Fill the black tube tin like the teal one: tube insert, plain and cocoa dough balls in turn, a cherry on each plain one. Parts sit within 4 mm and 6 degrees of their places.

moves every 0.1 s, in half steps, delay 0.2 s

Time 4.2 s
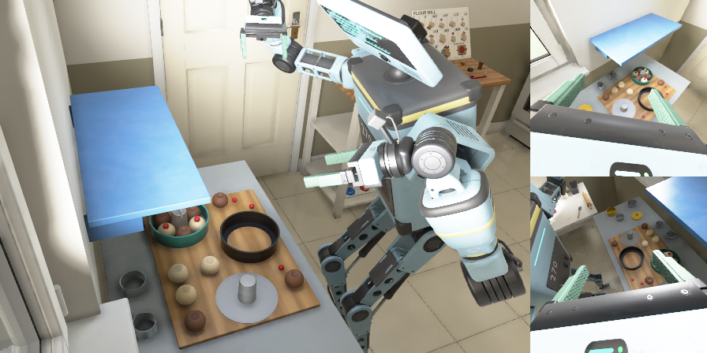C537 R507634574510557418401499487110e532664657 L532628430418547533545518588110e621666400

hold
hold
hold
hold
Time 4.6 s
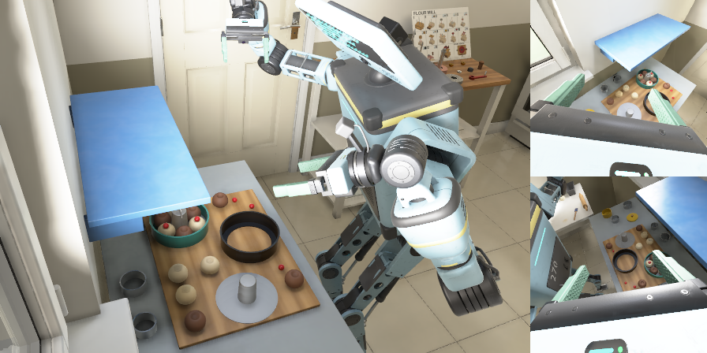C537 R497634570511557418401500487110e521664652 L522629426418547533545517588110e611666395

hold
hold
hold
hold
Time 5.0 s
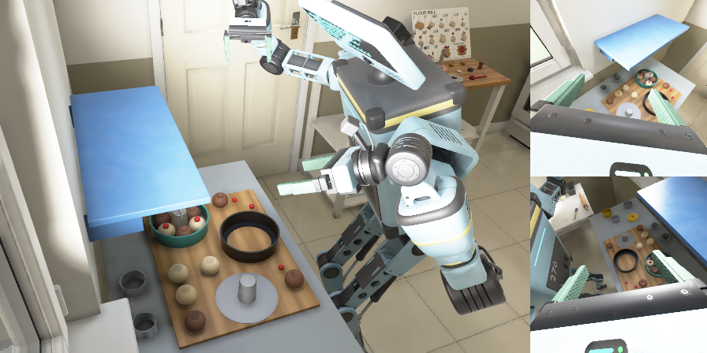C537 R498634570510557418401500487110e522664653 L522629426418547533545517588110e612666396

hold
hold
L490530503501496497500
L481562507503494496496
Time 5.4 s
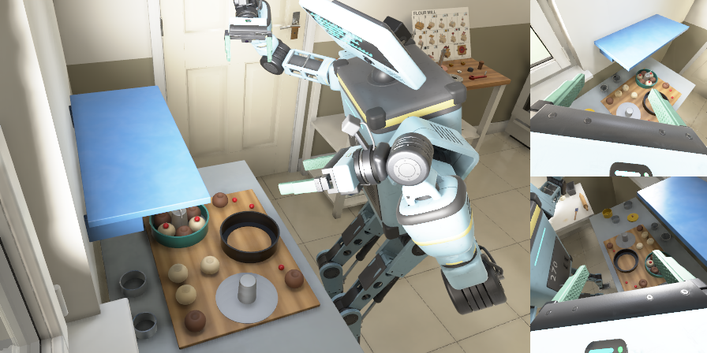C537 R498634571510557418401499487110e522664652 L523629426418547533545517588110e611666396

L476590510502492495500
L475602513502490495493
L477608516504488494500
L480608519504488494493
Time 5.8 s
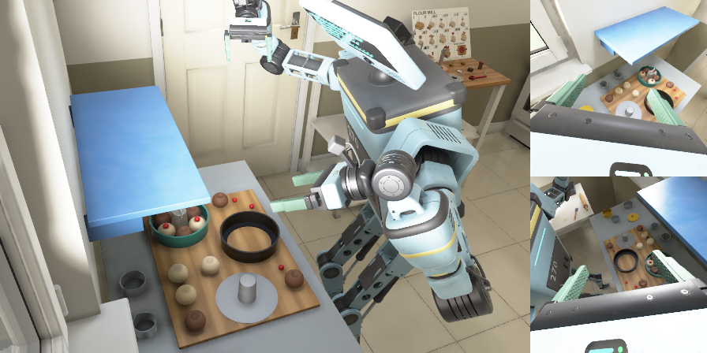C537 R498634571510557418401499487110e522664652 L519643428418549529541515590100e609676397

L484608522503488492500
L485610523503488492493
L485610523504488494500
L488608526504490494493
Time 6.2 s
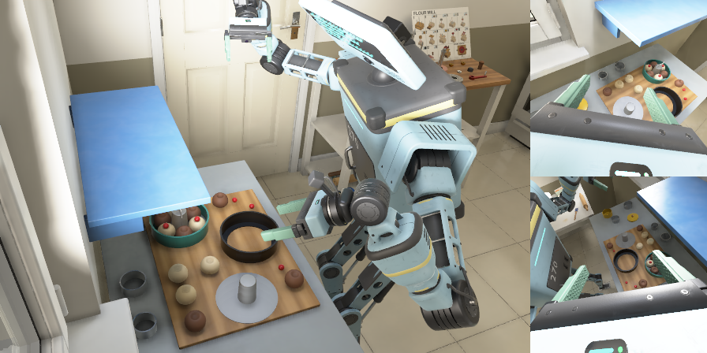C537 R498634571510557418401499487110e522664652 L514667432418552523533511594086e611692403

L490608530503490492500
L493608530503488492493
L494608532504488494500
L495606534504490494500
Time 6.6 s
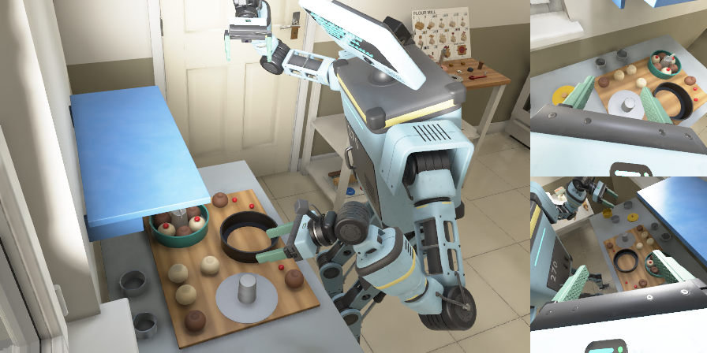C537 R498634571510557418401499487110e522664652 L512691438419556518526507596072e616705411

L496604536502490495500
L497606538501488493500
L498606541503488492500
L498600544504490494500
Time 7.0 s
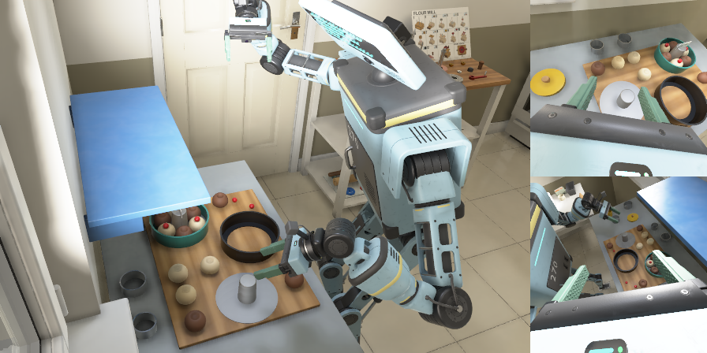C537 R498634571510557418401499487110e522664652 L511714445420559512518504598072e621716421

L498584541502492495500
L497564535503494496500
L498536519501496497500
hold
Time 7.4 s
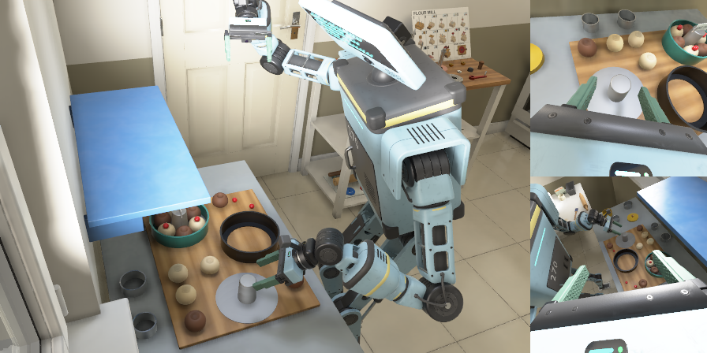C537 R498634571510557418401499487110e522664652 L510733454422562508511501599072e624726435

L500500500
hold
L498502501
L487514500
L475526499
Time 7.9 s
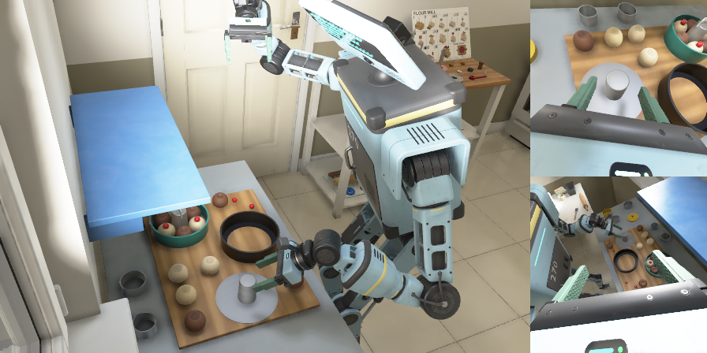C537 R498634571510557418401499487110e522664652 L510736455423563507510501599072e624728438

L470532499503500501500
L471532501
L479528502
L483520502
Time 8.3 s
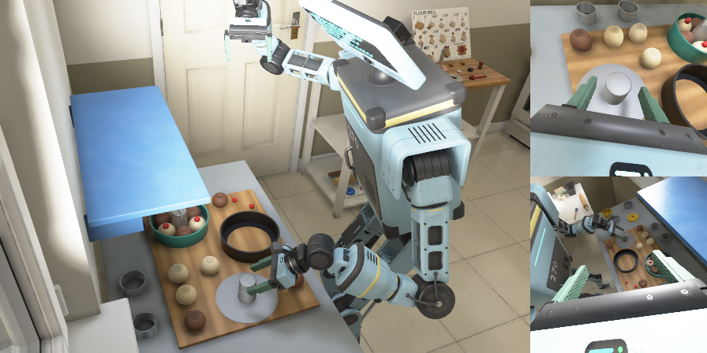C537 R498634571510557418401499487110e522664652 L505741455422563508510500599072e621729440

L492512502
L497504499
hold
L500500500500500500472
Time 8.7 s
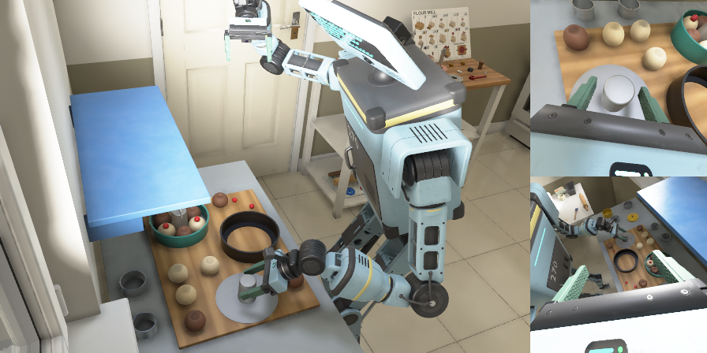C537 R498634571510557418401499487110e522664652 L502746456422563508510500599072e619730441

hold
hold
hold
hold
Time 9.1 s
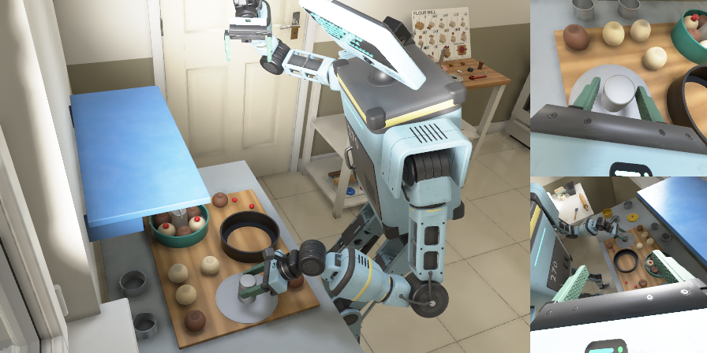C537 R498634571510557418401499487110e522664652 L502746456422563508510500599054e619730441

hold
L500474500500500500492
L499448498
L499428498
L500426509
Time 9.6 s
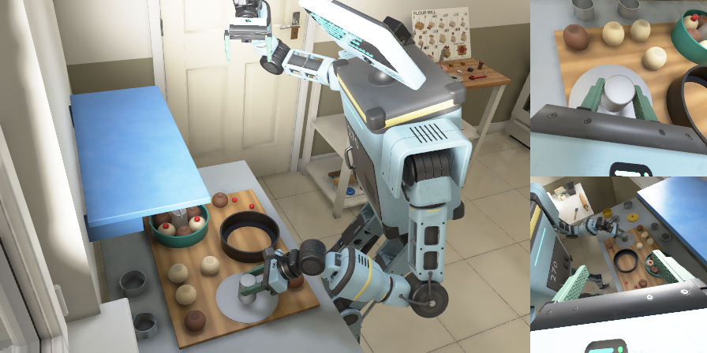C537 R498634571510557418401499487110e522664652 L502744456423563508510500599047e618730441

L502436544499498498500
L504458574500498496500
L504478565
L503490537
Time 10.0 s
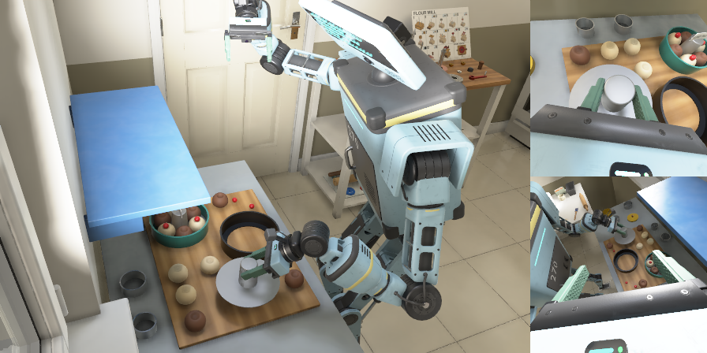C537 R499634570510557418401499487110e522664652 L502730459423563507510500600047e611730439

L503498519
L501498515499500498500e491500500
L500498518499500498500e489494488
L500500518e490490480
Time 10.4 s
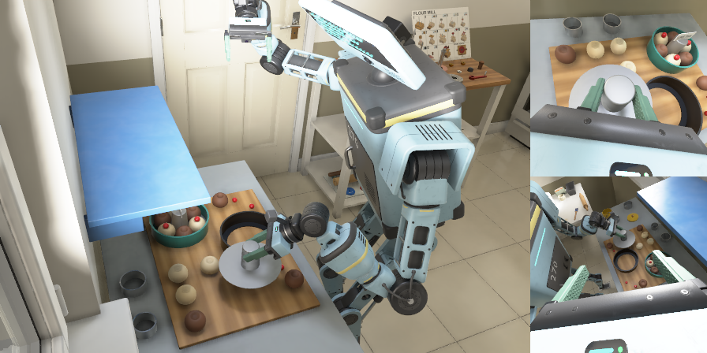C537 R498634571510557418401499487110e522664652 L503727469424564507509500600047e607732445

L499496521502502499500e484480459
L497492524e470458428
L499494521e465438408
L501498520500502500500e458424404
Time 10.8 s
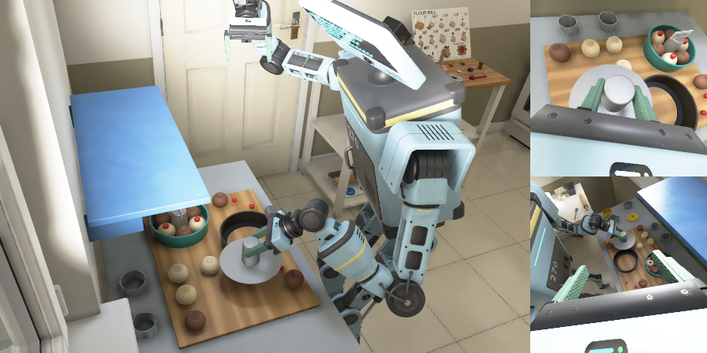C537 R498634571510557418401499487110e522664652 L503726473424565507509500600047e604730440

L498494532501506502500e438408408
L499494530500504500500e427392414
L505502506500498496500e435382425
L507504505e439392446
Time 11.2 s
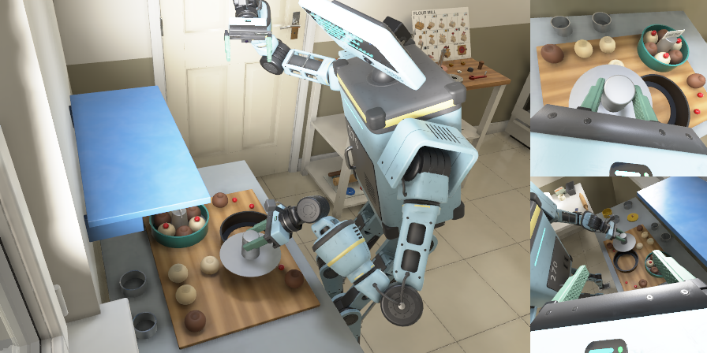C537 R499634570510557418401499487110e522664652 L503725479424565509511500599047e594714420

L505502515e435408470
L503500528501500497500e427416488
L503500528500500496500e425414498
L501500529e424416509
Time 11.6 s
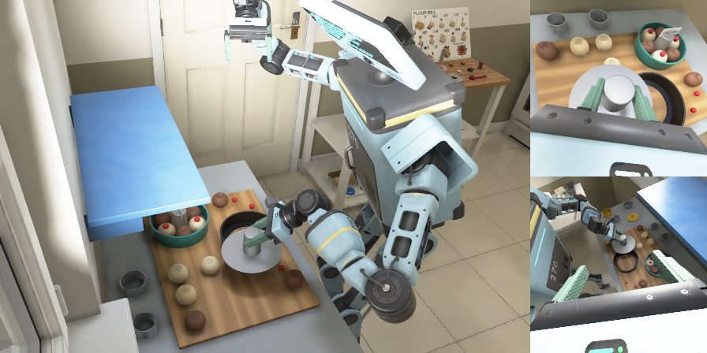C537 R498634570510557418401499487110e522664652 L504726481425566507510500600047e580692409

L502500526e429418518
L503500523499500498500e446444521
L504502525e462480522
L506506551499500498500e449512541
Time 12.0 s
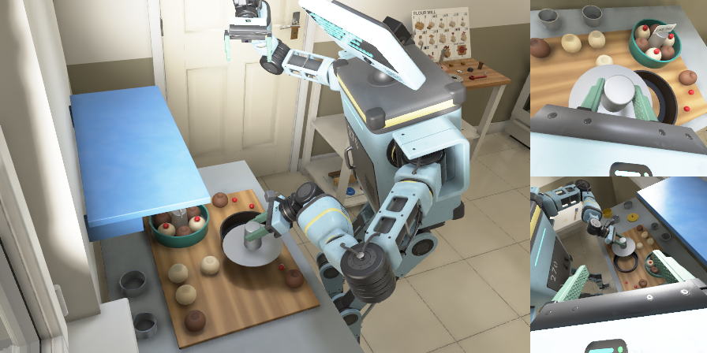C537 R498634571510557418401499487110e522664652 L504726487426567507509499600047e564675410

L508508583498498496500e426528571
L508512592500498496500e427532582
L507514580500500496500
L505512549
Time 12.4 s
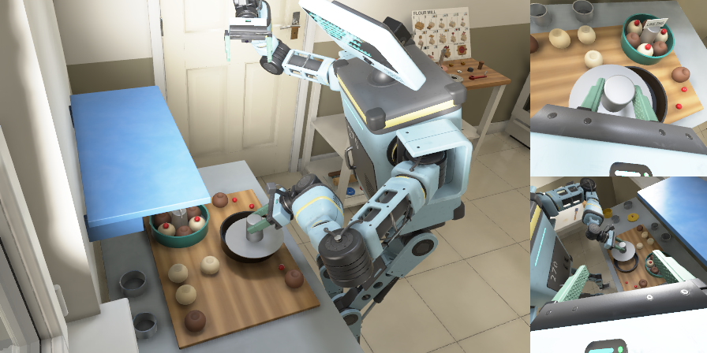C537 R499634570510557418401499487110e522664652 L505727498428569506508500600047e552675420

hold
L501500502
hold
hold
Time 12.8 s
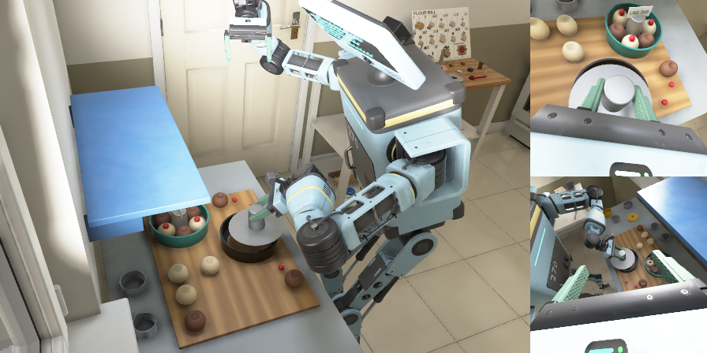C537 R498634571510557418401499487110e522664652 L506730509429570506508500600047e544679430

L491506500
L479516499499498498500
L477522498
L481522498
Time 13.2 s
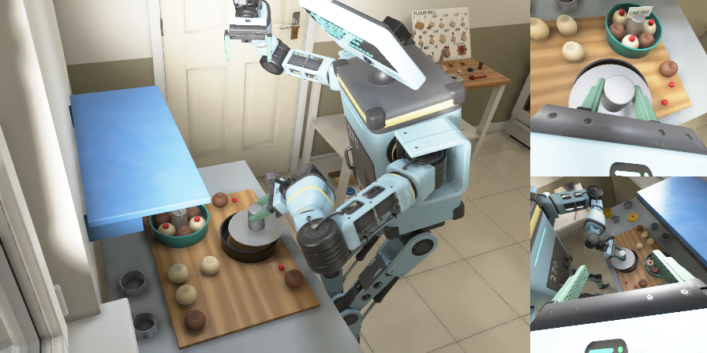C537 R498634571510557418401499487110e522664652 L506730509429570506508500600047e544679430

L489522501
L494522501e498504505
L501522506501500502500e475466517
L505520509503502505500e447410540
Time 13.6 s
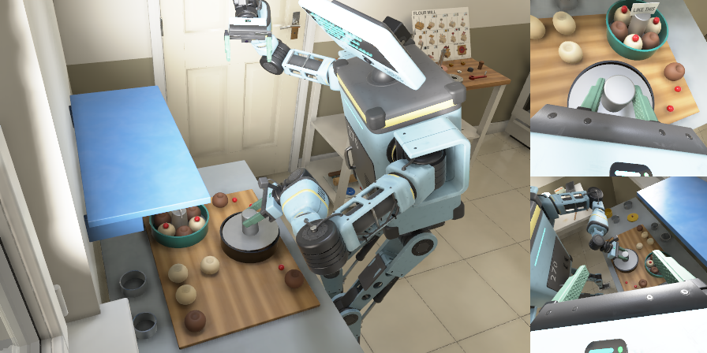C537 R498634571510557418401499487110e522664652 L501735509430571505507500600047e544681431

L504518504501502506500e428366575
L507520505501500506500e427354617
L506518499500498504500e442358659
L499510489498498505500e467394635
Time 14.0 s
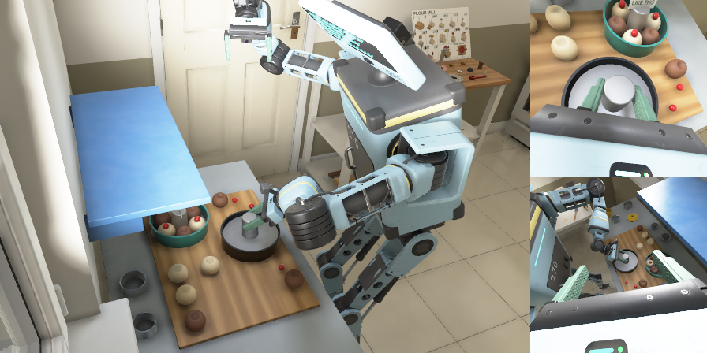C537 R498634570510557418401499487110e522664652 L502740510427568507509499600047e535665440

L496504488497496504500e489456566
hold
hold
hold
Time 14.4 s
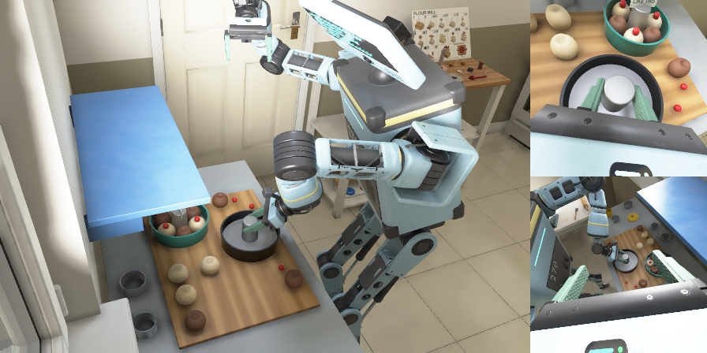C537 R498634571510557418401499487110e522664652 L502742510424565506507500600047e527644465

L501500502
hold
hold
L502504499499490503515e498524496
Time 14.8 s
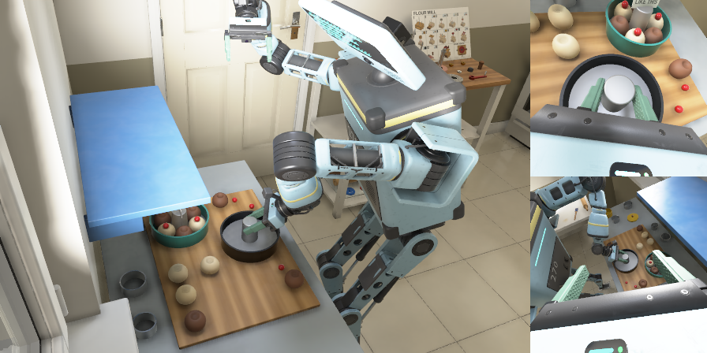C537 R498634571510557418401499487110e522664652 L502742509424565505507500600047e527645465

L504508500500480504500e498548492
L504512498500478504500e498552492
L501512497499482503500e498544496
L501512497501484502500e499538498
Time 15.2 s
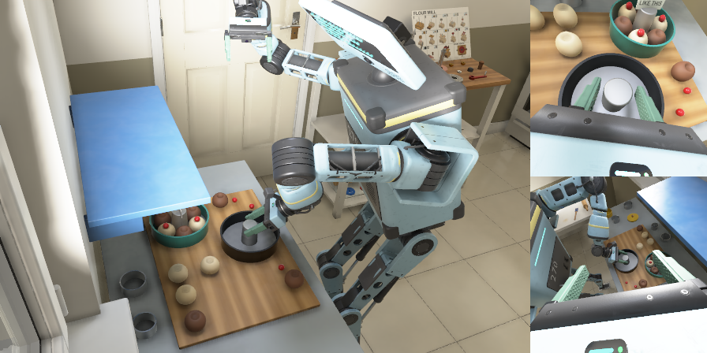C537 R499634571510557418401499487110e522664652 L502743509423564499500500600062e527649464

L502510499500486500500e500530496
Le501518497
L500502500500498500500
hold
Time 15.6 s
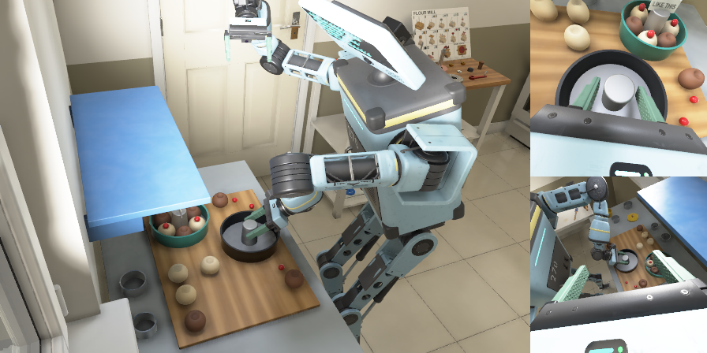C537 R498634571510557418401499487110e522664652 L503746509423563490487500599062e526658463

R500500500
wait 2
L512480501
L521456503
L517440503e503456492
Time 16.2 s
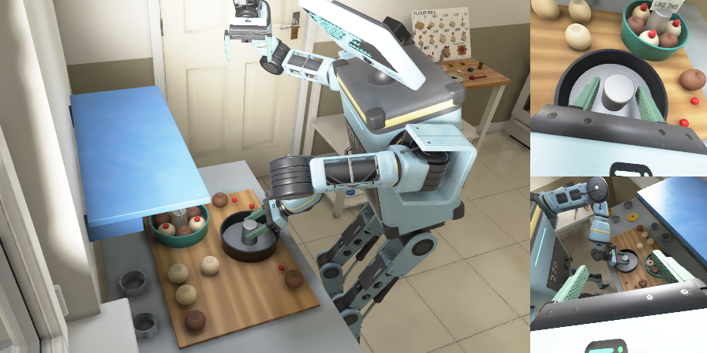C537 R498634571510557418401499487110e522664652 L503746509423563489486500599062e526658463

L506436495499500498500e507444483
L480456465499504489500e520440443
L458482434499508480503e540464388
L444502416500510478500e556494362
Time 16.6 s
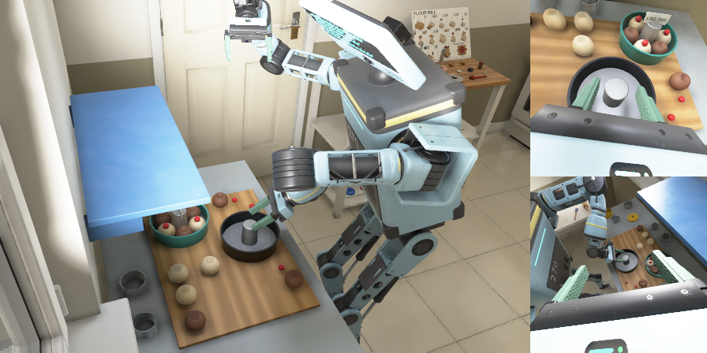C537 R499634571510557418401499487110e522664652 L506734509423563489486501599062e527650460

L442510413502512477505e567514370
L443514414502512477500e568524390
L444516416500510478500e561528413
L444522416499510476500e549526437
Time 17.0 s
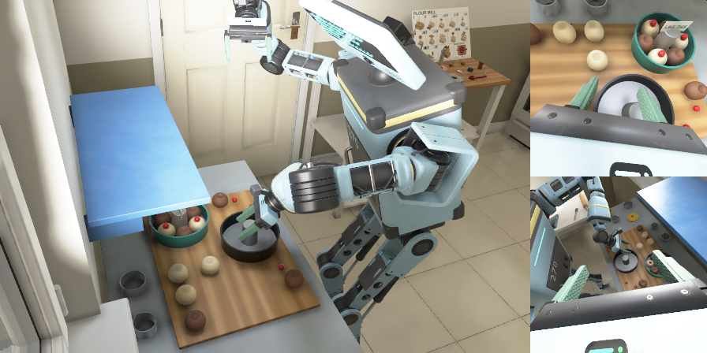C537 R498634570510557418401499487110e522664652 L495733493434575494494502600067e538647435

L443522414499512476503e536514460
L444524416499512476500e523514475
L443520419500512478500e510514488
L446526420500512478500
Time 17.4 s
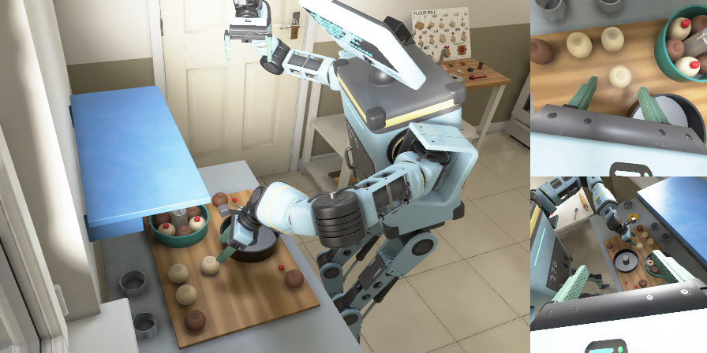C537 R498634571510557418401499487110e522664653 L483738475448585499502502600070e548652421

L447524422500510478500
L453520434500508482500
L465520453500508487500
L483514475500504491500
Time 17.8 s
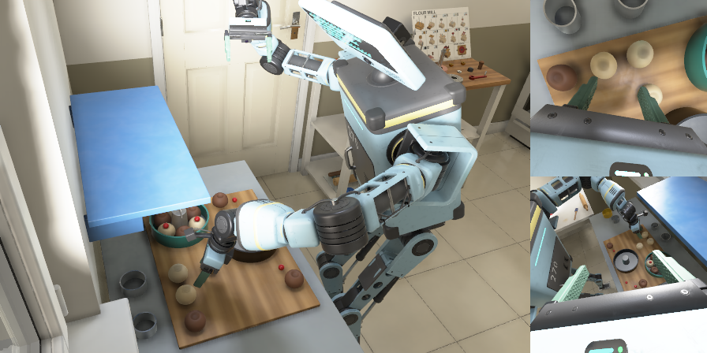C537 R498634571510557418401499487110e522664652 L471743458463593503510501600070e548654420

hold
hold
hold
hold
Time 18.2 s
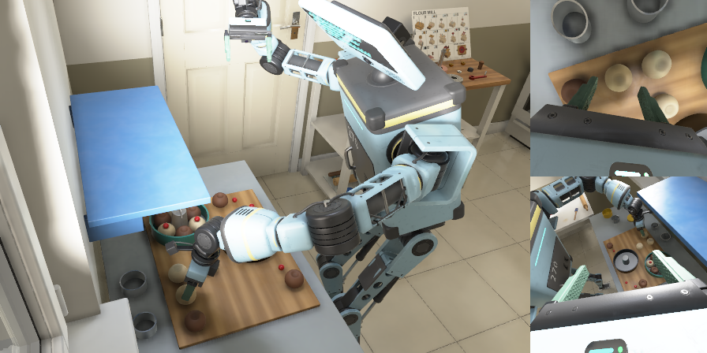C537 R498634571510557418401499487110e522664652 L466745451470595504513499599070e546658423

Le506514495
Le511530490
Le514538488
Le513540491
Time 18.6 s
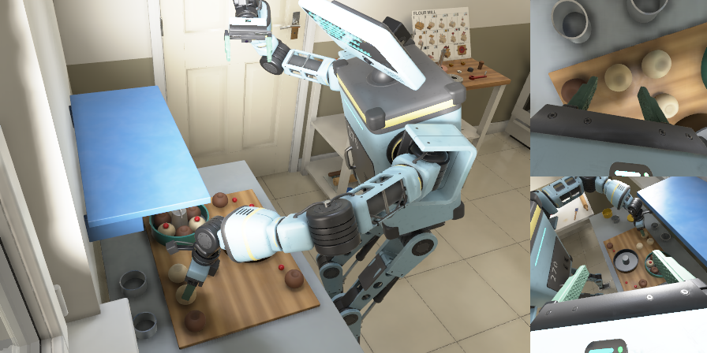C537 R498634571510557418401499487110e522664652 L466745451470595504513500599070e546659423

Le514538493
Le513538495
Le512540496
Le513540498
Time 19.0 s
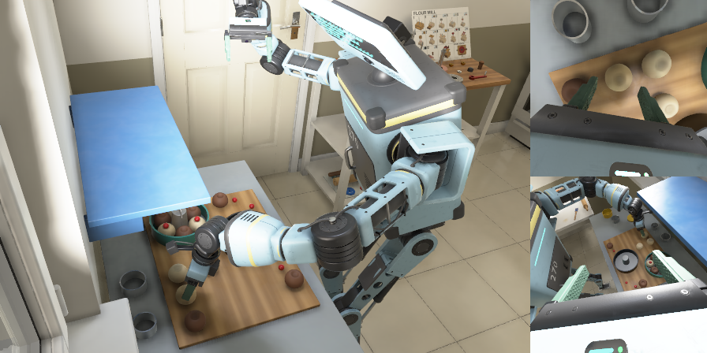C537 R498634571510557418401499487110e522664652 L466745451470595504513500599070e549667420

Le512540501
Le511538504
Le509540504
L500502500e510540506
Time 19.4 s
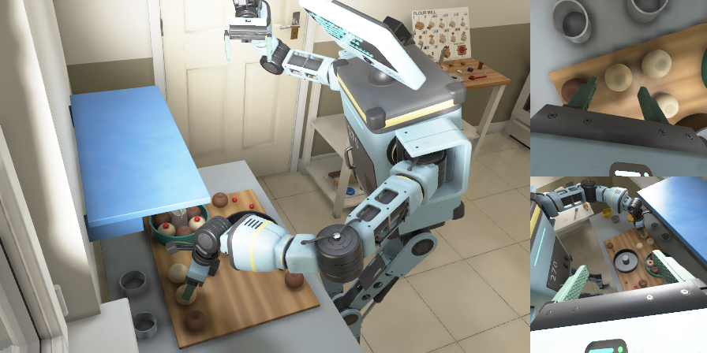C537 R498634571510557418401499487110e522664652 L466745451469595504513500599070e552675420

Le509540509
Le508538512
Le508538512
hold
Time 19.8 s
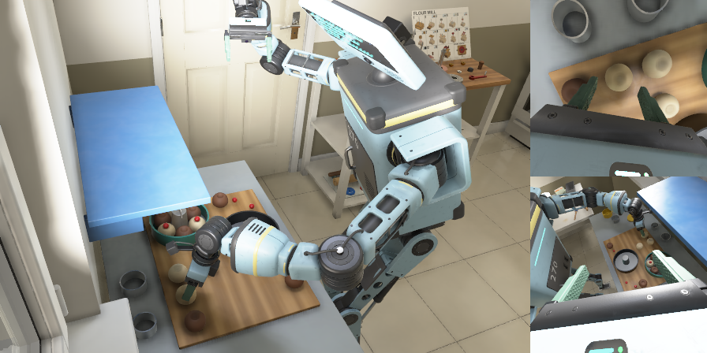C537 R498634571510557418401499487110e522664652 L466745451469595504513500599070e554684421

hold
hold
L502500499
hold
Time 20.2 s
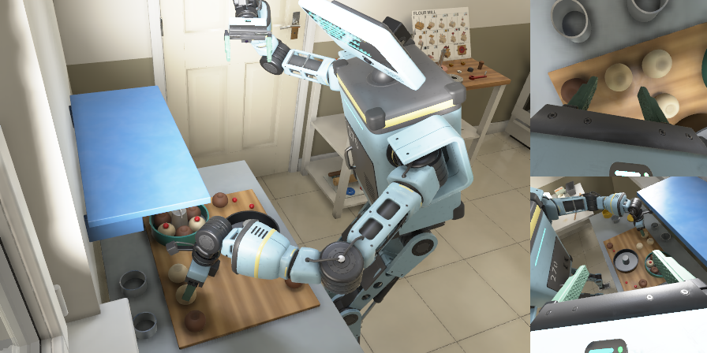C537 R498634571510557418401499487110e522664652 L466745451469595504513500599070e555689423

L500504500
L494522501
L486542503
L483548502500502500500
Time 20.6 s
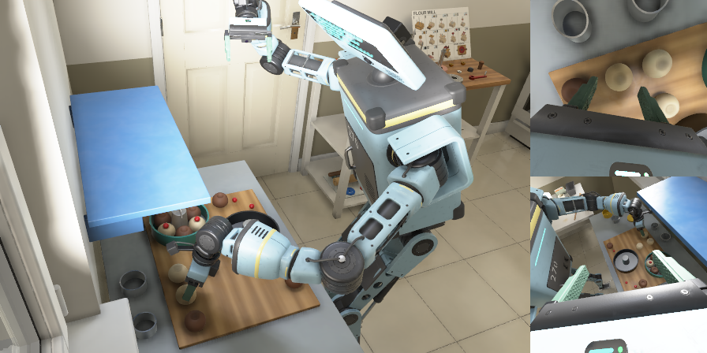C537 R498634571510557418401499487110e522664652 L466745451469595504513500599070e555689423

L487540502
L494524501500500500500
hold
L500500500
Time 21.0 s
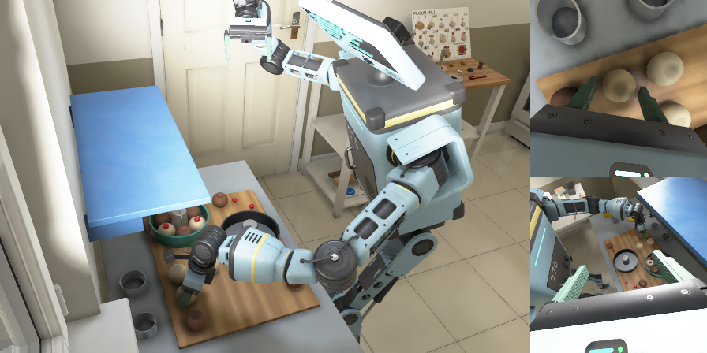C537 R498634571510557418401499487110e522664652 L463754451470595504514500599070e553692427

L501500502500500500479
L500500500
hold
hold
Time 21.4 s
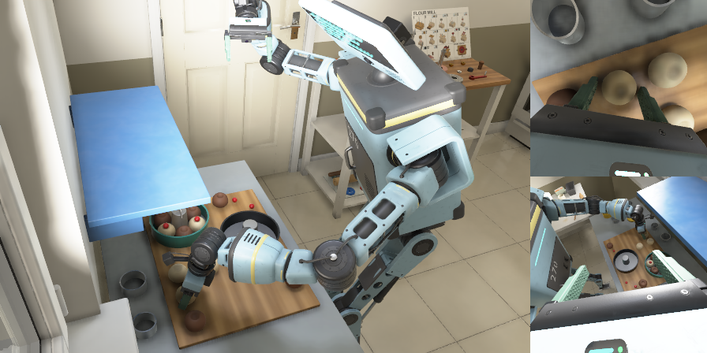C537 R499634571510557418401499487110e522664652 L463755452469595504514500599062e553692428

hold
hold
hold
L504474507500490500500
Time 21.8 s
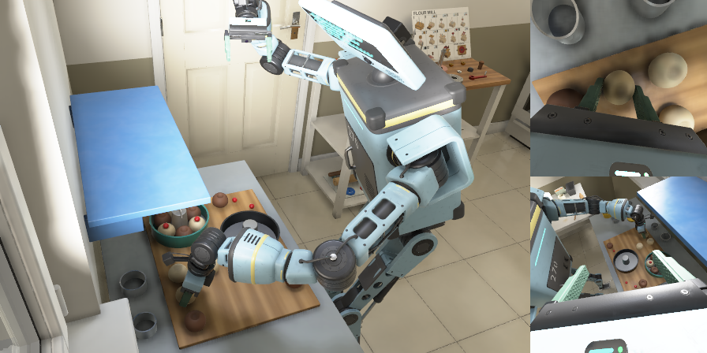C537 R498634571510557418401499487110e522664652 L463755451470595504514500599050e553692428

L510450515500480500500
L522446531500472500500
L534460545500466500500
L540468556500462500500
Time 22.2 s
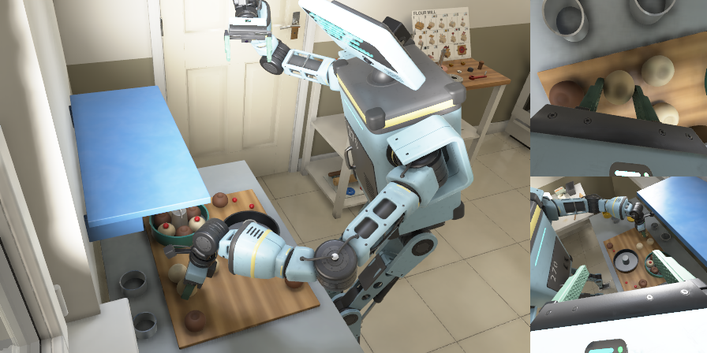C537 R498634571510557418401499487110e522664652 L464748454469595501504500600049e553691426

L541474560500462500500
L542482562500462500500
L543486563500462500500
L543488563500462500500
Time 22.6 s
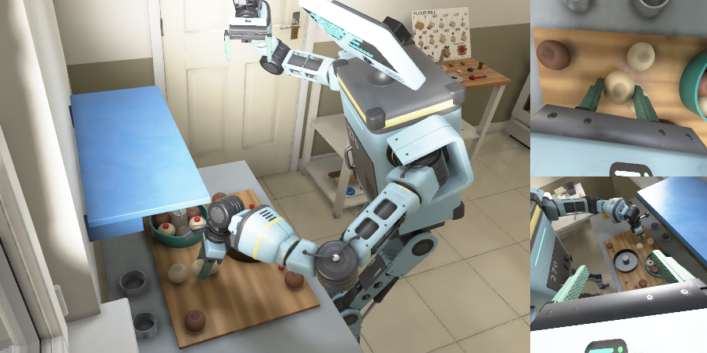C537 R498634571510557418401499487110e522664652 L473742466470595493477500597049e554691426

L543490563502462499500
L545494562501460497500
L546496564499460498500e481516541
L544500565500462500500e476502537
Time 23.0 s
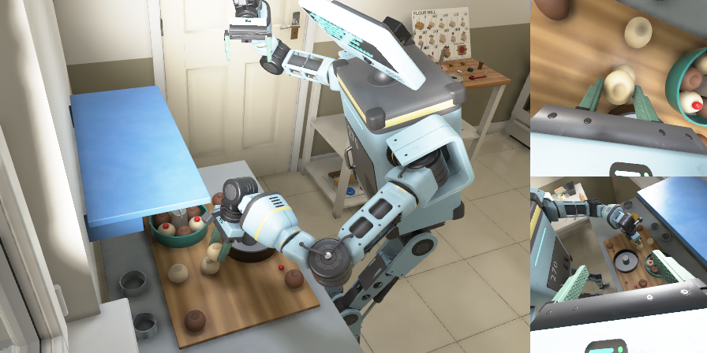C537 R498634571510557418401499487110e522664652 L483740479473595485450500587049e551695432

L543502563500464500500e472488532
L540506556500466500500e471482531
L535508547500472500500e473482527
L521506528502482499500e483490515
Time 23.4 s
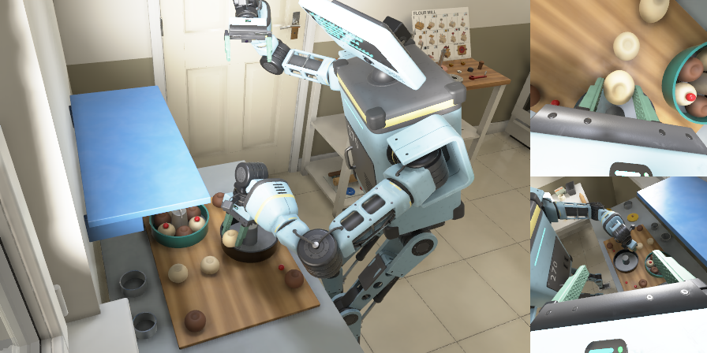C537 R498634571510557418401499487110e522664652 L493740493478595478428500570049e546696440

hold
hold
hold
L501516502e497494499
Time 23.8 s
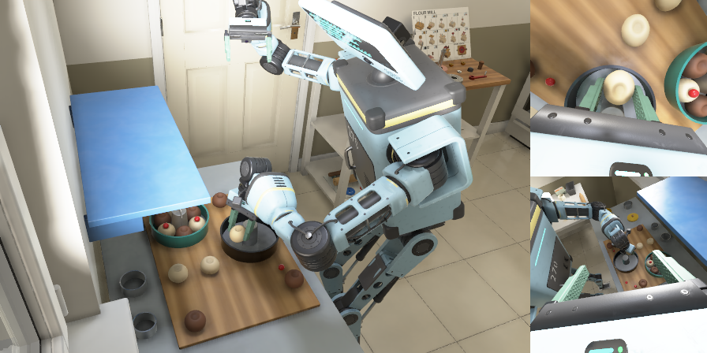C537 R498634571510557418401499487110e522664652 L496741498481595476421500561049e542694443

L501532502500502500500e497490499
L500538500e500498500
L500536500
L500534500
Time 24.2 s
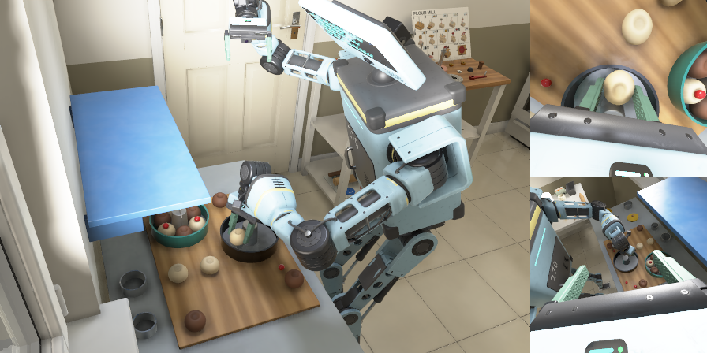C537 R498634571510557418401499487110e522664652 L496745498481595476421500562049e542693443

L500524500
L501522502
L501520502500500500506
L500512500
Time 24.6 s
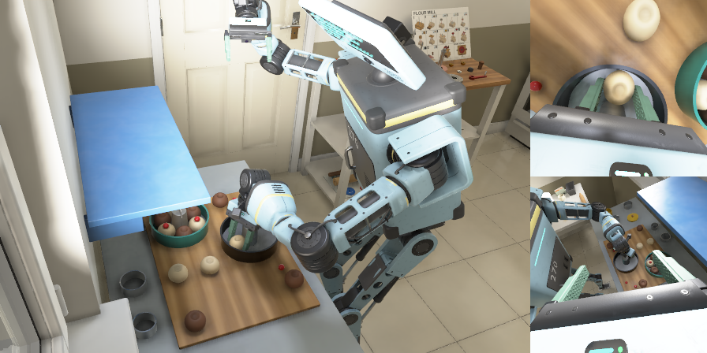C537 R498634571510557418401499487110e522664652 L496752498481595476421500562049e543695444

hold
hold
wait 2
L500474500
L499448498
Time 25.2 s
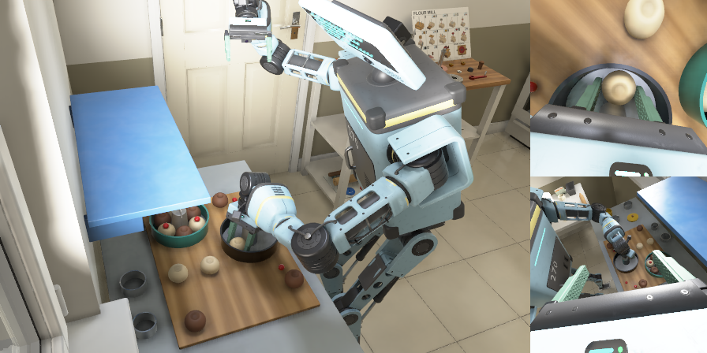C537 R498634571510557418401499487110e522664652 L496754498481595476421500562055e544696444

L495436489500504500500
L493442472499508498503
L480460438500514500500
L472480409500522500503
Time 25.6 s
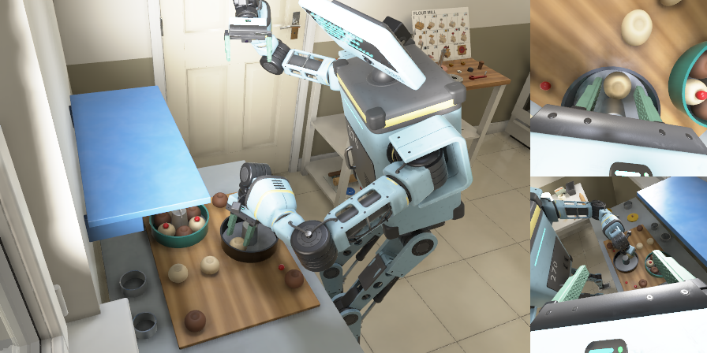C537 R498634571510557418401499487110e522664652 L496744496480595476423500564057e542692442

L469494395500526500500
L466498392500526500504
L466502392500526500500
L466506394500526500504e541474448
